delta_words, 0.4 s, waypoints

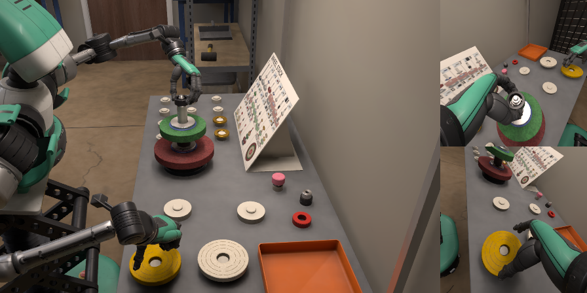R -152 716 683, -14 98 11, 58 0 82, 96, tips 15 -12 123, 23 105 125, 6 106 125, -10 40 66, -21 39 60. L -117 549 1155, -20 88 -44, -91 0 42, 39, tips 14 -19 124, 23 -73 125, 7 -73 126, -10 -43 56, -22 -42 51. Base. Camera 1574, 0 53 85, 100 0 0

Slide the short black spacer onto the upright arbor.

R right 0 tipaway 0t501500500i500500500m500500500r500499501l500500500 L left 1 down 6 away 2 tipaway 0 close 14t503472492i498515497m500514496r500500500l501501501 B500500500
